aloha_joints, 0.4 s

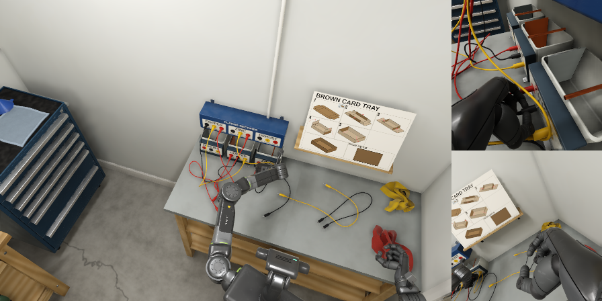R joints 147 89 -97 124 -77 55 -93, 425 -263 371, 31 85 -42, 94 -35 -1, 9, tips 17 29 106, 18 64 108, 6 43 74, -10 40 66, -22 39 59. L joints 103 30 -108 59 62 -87 151, 695 360 42, 48 5 -87, 29 -95 11, 0, tips 16 -36 106, 18 -57 108, 7 -45 62, -10 -43 56, -22 -42 51. Torso joints 196. Base. Camera -259 -35 1602, 49 34 -81, 56 -83 -1
[1.805, 0.518, -1.882, 1.032, 1.083, -1.526, 2.628, 0.01, 0.016, -0.036, 0.106, 0.018, -0.057, 0.108, 0.007, -0.045, 0.062, -0.010, -0.043, 0.056, -0.022, -0.042, 0.051, 2.566, 1.561, -1.685, 2.157, -1.348, 0.957, -1.618, 0.10, 0.017, 0.029, 0.106, 0.018, 0.064, 0.108, 0.006, 0.043, 0.074, -0.010, 0.040, 0.066, -0.022, 0.039, 0.059, 0.196, 0.000, 0.000, 0.000]

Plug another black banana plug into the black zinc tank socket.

[1.795, 0.494, -1.877, 0.972, 1.085, -1.510, 2.597, 0.00, 0.019, -0.048, 0.100, 0.020, -0.045, 0.102, 0.007, -0.045, 0.063, -0.011, -0.043, 0.055, -0.021, -0.041, 0.051, 2.564, 1.558, -1.687, 2.155, -1.349, 0.955, -1.618, 0.10, 0.017, 0.029, 0.106, 0.018, 0.065, 0.108, 0.006, 0.044, 0.074, -0.010, 0.040, 0.066, -0.022, 0.039, 0.059, 0.196, 0.000, 0.000, 0.000]
